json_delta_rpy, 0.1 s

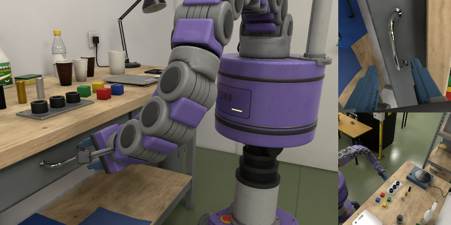R 629 2 830, 27 -87 -40, 23 -35 91, 47. Camera 806 650 1127, -51 -81 -28, -85 53 0

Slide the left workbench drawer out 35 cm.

{"arm": {"position": {"x": 1.4, "y": -3.7, "z": -1.3}}}
